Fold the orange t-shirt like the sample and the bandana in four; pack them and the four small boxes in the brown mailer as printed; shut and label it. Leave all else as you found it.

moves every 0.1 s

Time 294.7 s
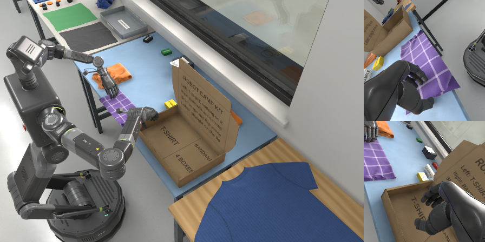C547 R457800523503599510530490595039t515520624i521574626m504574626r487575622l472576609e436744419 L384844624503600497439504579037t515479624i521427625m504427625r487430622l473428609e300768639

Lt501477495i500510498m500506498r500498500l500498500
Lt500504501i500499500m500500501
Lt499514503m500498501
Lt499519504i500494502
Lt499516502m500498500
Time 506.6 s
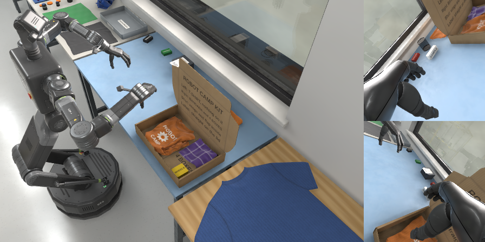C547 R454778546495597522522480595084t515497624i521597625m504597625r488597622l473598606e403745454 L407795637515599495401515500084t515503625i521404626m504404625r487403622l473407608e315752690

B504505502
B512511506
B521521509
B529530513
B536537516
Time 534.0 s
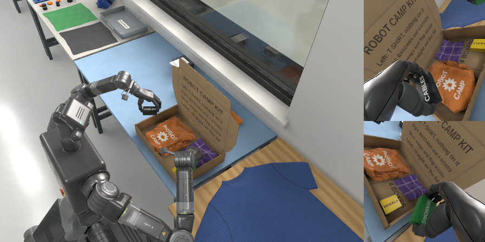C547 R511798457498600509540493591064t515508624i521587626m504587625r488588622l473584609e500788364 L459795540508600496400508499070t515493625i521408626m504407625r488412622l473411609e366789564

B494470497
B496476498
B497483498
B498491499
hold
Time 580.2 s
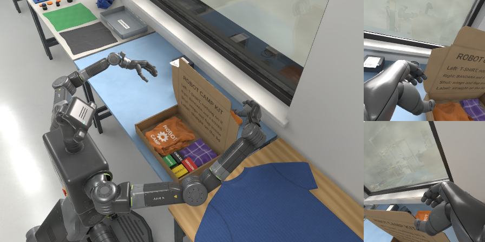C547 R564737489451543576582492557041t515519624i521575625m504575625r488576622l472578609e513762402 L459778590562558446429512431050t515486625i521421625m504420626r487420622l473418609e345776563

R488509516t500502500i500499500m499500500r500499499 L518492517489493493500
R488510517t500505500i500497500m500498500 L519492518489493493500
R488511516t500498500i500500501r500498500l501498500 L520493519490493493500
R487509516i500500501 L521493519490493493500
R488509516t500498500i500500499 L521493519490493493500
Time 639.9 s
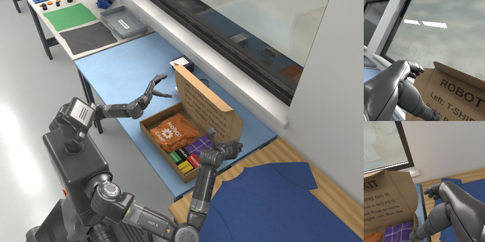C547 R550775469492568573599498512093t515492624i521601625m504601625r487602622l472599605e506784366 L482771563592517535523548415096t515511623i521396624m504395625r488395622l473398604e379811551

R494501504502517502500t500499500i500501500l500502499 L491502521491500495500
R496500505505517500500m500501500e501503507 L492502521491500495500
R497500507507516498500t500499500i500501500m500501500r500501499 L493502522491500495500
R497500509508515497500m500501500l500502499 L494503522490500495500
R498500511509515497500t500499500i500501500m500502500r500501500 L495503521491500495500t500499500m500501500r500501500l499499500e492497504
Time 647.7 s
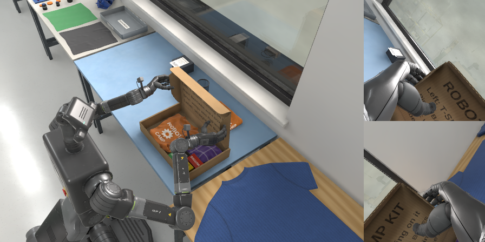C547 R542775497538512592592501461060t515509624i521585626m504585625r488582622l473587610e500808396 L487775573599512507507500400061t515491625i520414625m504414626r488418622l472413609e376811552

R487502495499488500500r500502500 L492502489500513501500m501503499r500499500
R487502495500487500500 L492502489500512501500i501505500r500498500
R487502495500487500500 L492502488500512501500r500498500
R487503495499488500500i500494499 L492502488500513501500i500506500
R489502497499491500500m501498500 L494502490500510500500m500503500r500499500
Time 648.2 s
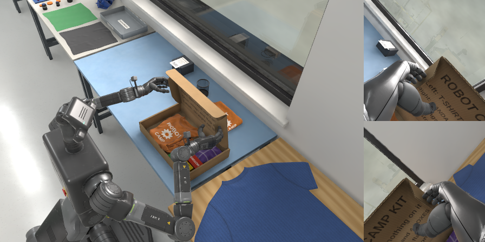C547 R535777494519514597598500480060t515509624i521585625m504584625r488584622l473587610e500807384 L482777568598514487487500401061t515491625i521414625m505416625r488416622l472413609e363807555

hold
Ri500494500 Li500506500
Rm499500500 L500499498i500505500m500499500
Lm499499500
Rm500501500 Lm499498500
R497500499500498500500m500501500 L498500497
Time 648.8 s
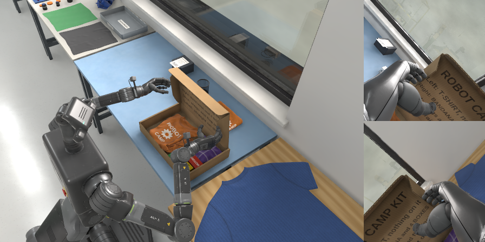C547 R535777494518514598598500482059t515509624i521583625m504584625r488584622l473587610e500806382 L482777567598514485485500401060t515491625i521416625m504416625r488415622l472413609e361806555

R493503494500497500500i500496501e500497488 L493503495500503501500i499505500
R489506489499496500500i500497501 L487505493500504501500
R487507486499496500500i500500501 L484506491500504501500i500502500
R488508486499496500500i500503500 L483508492500504501500i500497500
R488509487499497500500i500503499 L484508493501504500500i500496500e476492500
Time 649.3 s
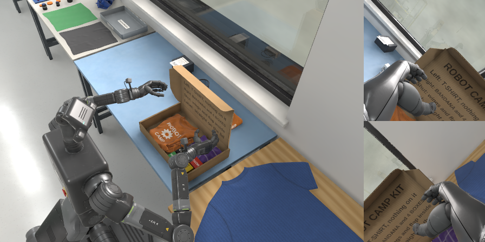C547 R529781489512515598599500488058t515509624i521582626m504584625r488584622l473587610e499806374 L476781564597515480480500402058t515491625i521419625m504416625r488415622l472413609e352804555

R489509488499497500500i500503499 L485509493501503501500e477492499
R490509488500497500500 L485510493500503501500i500498500e479493498
R490510488500497500500 L486510494500503501500e480493497
R489511489499497501500 L487511493500503501500e481494497
R490511490499497500500 L487510493501503501500e482494496
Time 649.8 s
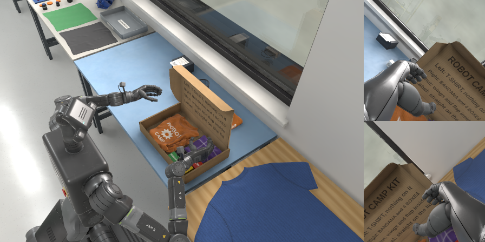C547 R524786483506516598600501493060t515509624i521584625m504584625r488584622l473587610e495805364 L468787560595517475474500403060t515491625i521416625m504416625r488415622l472413609e341800554

R489512491499497500500 L488512493500503501500e483495495
R490512491499497500500 L489512493500503500500e484495495
R490512491499496500500 L489513493500503500500e485496495
R491514491499497500500 L490513494501503501500e486497495
R492514492499497500500 L490513494501503501500
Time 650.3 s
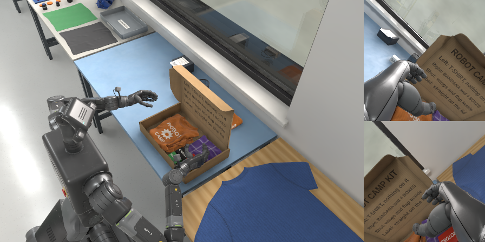C547 R518794478501518598600500499060t515509624i521585625m504584625r488584622l473587610e491805356 L462794557594518470469500405060t515491625i521416625m504416625r488415622l472413609e332798551

R492514492499497500500 L490513494500503501500
R492514493499497500500 L491515495500503501500
R493514493499497500500 L492515495500503501500
R493515494500497500500 L492515496500503501500
R493516494500497500500 L492515496501503501500
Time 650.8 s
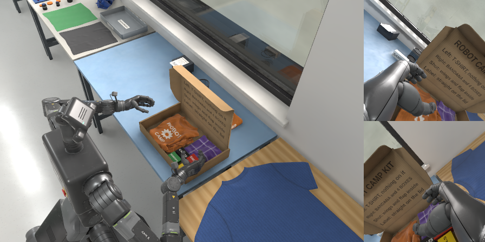C547 R513802475495519598600500505060t515509624i521585625m504584625r488584622l473587610e487805350 L457802554591520464464500407060t515491625i521416625m504416625r488415622l472413609e326798548

R494516494499497500500e495497490 L493516496501503501500
R495516494499497500500 L494516496500503501500
R496516495499497500500 L494516497500503501500
R496517495499497500500e489505494 L494516497500503501500
R496517495499497500500e487509495 L495517497500503501500
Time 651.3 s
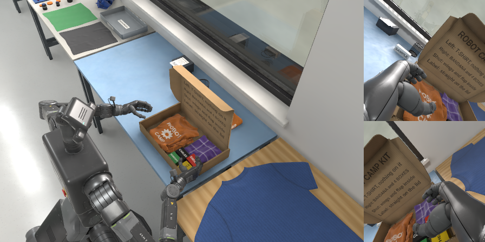C547 R510811472490521597599500510060t515509624i521585625m504584625r488584622l473587610e483805345 L453811552589522460459500409060t515491625i521416625m504416625r488415622l472413609e323799544

R497515496499497500500 L496516498
R498509498 L498510499500501500500
L500502500501501500500
hold
hold
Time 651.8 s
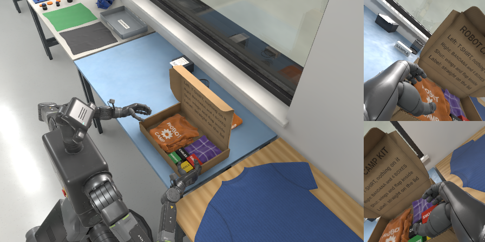C547 R509815470487522597599500513060t515509624i521585625m504584625r488584622l473587610e480807344 L452815551588522458456501410060t515491625i521416625m504416625r488415622l472413609e322801542

hold
hold
R502500501
L501500501
hold
hold
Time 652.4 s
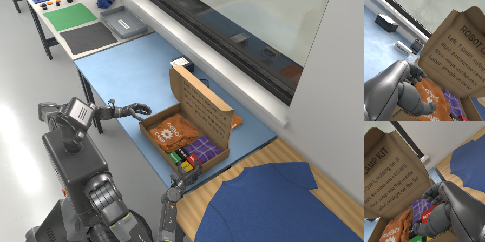C547 R509815471487522597599500513060t515509624i521585625m504584625r488584622l473587610e480807344 L452815551588522458456501410060t515491625i521416625m504416625r488415622l472413609e322801543

R502499499 L500499501
R507495496500499498500 L500495507502501500500
R514490493499497495500 L499490514505503500500
R521485491498495492500 L498484523508505499500
R528480490498493490500 L499480529510507499500
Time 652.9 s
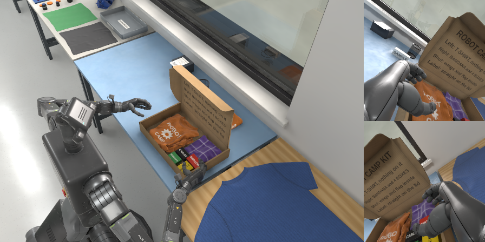C547 R516810467484525596598492518060t515509624i521585625m504584625r488584622l473587610e482801342 L451811558586525455451509413060t515491625i521416625m504416625r488415622l472413609e322795546

R532477490497492488500 L502476533512508499500
R534476492497492487500 L504475533514508499500
R534475495497492486500 L507475532514508498500
R532476497497492486500r500501500 L509475530514508498500e517486514
R531476500497492487500 L511475528514508499500e520495512
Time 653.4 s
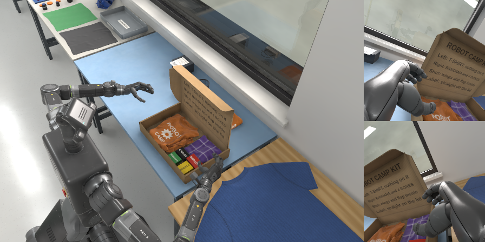C547 R533798464477535591589470534060t515509624i521585625m504584625r488585622l473587610e491785341 L454798575579536450439531427060t515491625i521416625m504416625r488415622l472413609e328781555

R531476503497492487500 L514476527514509499500e523502511
R530476507497492486500 L517477525514509498500
R529477510497491486500 L519477524514508498500
R528477512497491486500 L520476522514508498500
R528477513497492486500 L522476521514508498500
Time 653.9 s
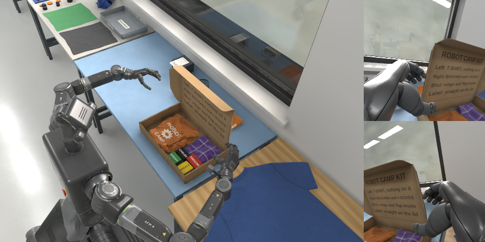C547 R549787469472546584572452550060t515509624i521585625m504584625r488585622l473587610e501775352 L463787588571547448430549448060t515491625i521416625m504416625r488415622l472413609e344784561

R526478515497492486500 L523478520514508498500
R525478517497492485500e517497534 L524478520515508498500
R525479521497492486500e517497540 L527479518514508499500
R525478526497492487500 L532478516513507499500
R522479530498493488500 L536479512512507499500
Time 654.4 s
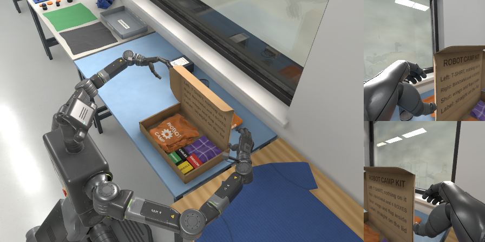C547 R563776481473558577549439563060t515509624i521585625m504584625r488585622l473587610e510772372 L479776598564558450425561474060t515491625i521416625m504416625r488415622l472413609e373781565

R519482532498494489500 L537482508511506499500
R512486531498495491500 L534486500509505499500
R503491530499497494500 L529491492507503499500
R496496525500499496500 L522496488504502499500
R492498520500500498500 L516498486502500499500
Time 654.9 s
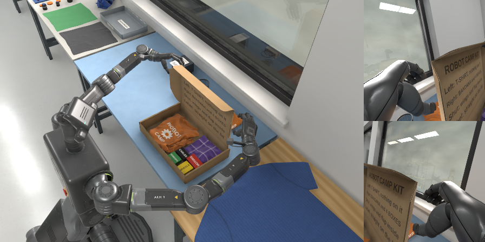C547 R567772497475563574536436567060t515509624i521585625m504584625r488585622l473587610e513768395 L495772597562563453425564488060t515491625i521416625m504416625r488415622l472413609e397771561

R494498512 L510499489
R496498505
L500499498500500500500
hold
hold
hold
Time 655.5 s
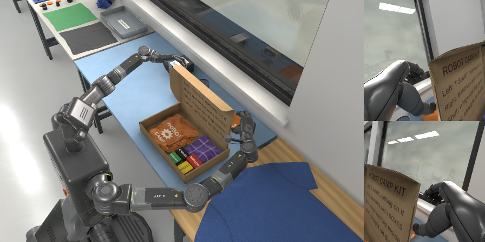C547 R566772499475563574536436567060t515509624i521585625m504584625r488585622l473587610e513768397 L497772595562563454425564487060t515491625i521416625m504416625r488415622l472413609e398772561

L498498499
R497499498 L497498498
L497498498
hold
hold
hold
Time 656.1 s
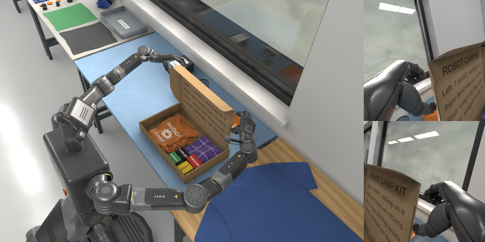C547 R565772499475563574537436567060t515509624i521585625m504584625r488585622l473587610e513768396 L496772595562563454425564487060t515491625i521416625m504416625r488415622l472413609e397772561

R492499499 L496499492
R485500499 L494500486
R482500499 L493501484
R483500500t502500500 L495500484
R485501501500499500500 L497501484500501500500
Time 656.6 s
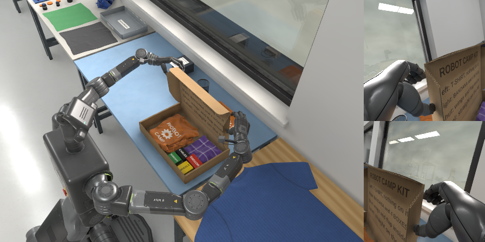C547 R558773499475563573536436567061t513508624i521585625m504584625r488585622l473587610e513769390 L494773588562564454424564488061t513492624i521416625m504416625r488415622l472413609e388777564

R486501502t504501500 L498501485t503499500
R486501503 L499501486t504499500
R487501503t505502501 L499502486
R491501502 Lt505498500
R496500501501500500500t506502501 L500500495t505497500
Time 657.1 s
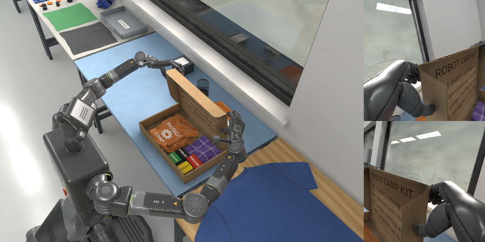C547 R554774500475563573536436568061t513508624i521585625m504584625r488585622l473587610e513769387 L494774583561564454424564488062t513493624i521416625m504416625r488415622l472413609e384779564

Rt506503500 Lt506497500
hold
Rt506503500 Lt506497501
L500498498500500499500t507497501
hold
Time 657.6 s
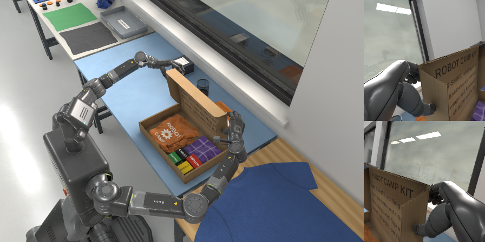C547 R554774500475563573535435568061t515508624i521585625m504584625r488585622l473587610e513769387 L494774583562564454425565489061t514492624i521416625m504416625r488415622l472413609e384779564

R497498500500500500500 L500499497t506496500
hold
hold
R498499501
Rt505503500 Lt505497501
hold
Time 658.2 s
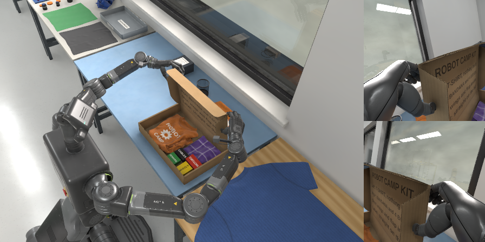C547 R554774500475563573535436568061t516508624i521585625m504584625r488585622l473587610e513769387 L494774583562564454425565489060t515491624i521416625m504416625r488415622l472413609e384780564

hold
hold
R491503495t501505500i500497500m500497500r500497500l500498500 L493504493500500500500t502496500i500503500m500503500r500503500l501503500
R484508490500499499500t500507500i500496500m500498500r500494500l500495500 L485508488t500497500i500502500m500501500r500505500l501505500
R481511487t501518499i500491500m500495500r500495500 L481510486501501500500t500492499i500505500m500502500l500504500
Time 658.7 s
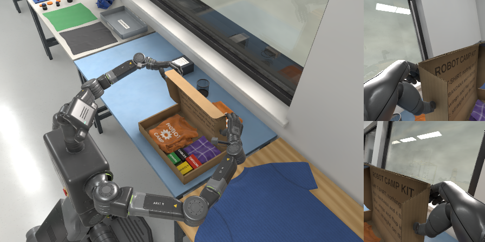C547 R551775498475564573535436568054t514512624i521582625m504582625r488582622l473584610e513770383 L491775581561564454424564489055t515488625i521418625m504417625r488418622l473416609e379781565

R481511487t502520497i500489499m500494499r500495500l500496499 L482511487t501490499i500506500m500504500r500504500l500504500
R483512488501499499500t504527494i499485498m500491498r500495500l500495499 L484512488500501499500t502485498i500509499m500506499r500503500
R483513488t503520495 L484513488500501499500t503485498i500509499r500504500l500504500
R483515489t502510498m500498500 L484514488t503485498i500511499m500506500r500504500l500504500
R485514490500499499500t501504500i501488499m500496501r500494500l500495500 L486513489501501500500t502487498i500511499m500506500r500506500l500506500
